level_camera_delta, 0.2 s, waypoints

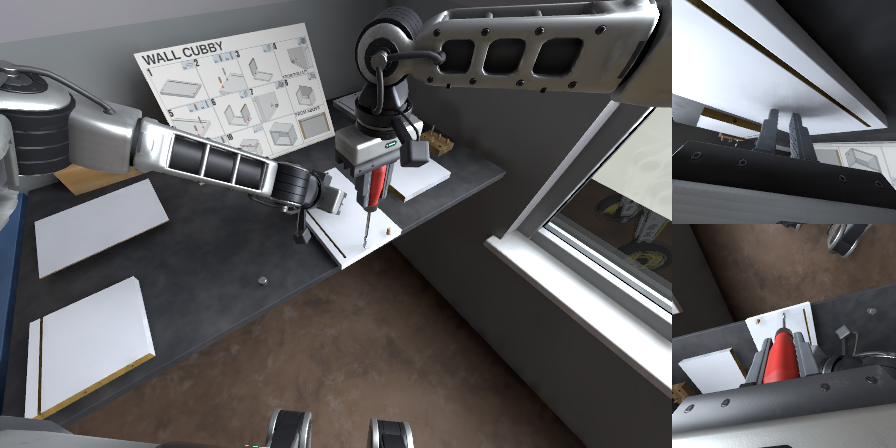R 59 307 318, 1 100 -2, -85 0 -53, 27. L -12 444 441, 30 75 59, -89 0 46, 17. Base. Head 5 50. Camera 1277, 0 77 64, 100 0 0

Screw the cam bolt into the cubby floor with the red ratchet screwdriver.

R499505502500500500490 L500515499498500501501 B500500500
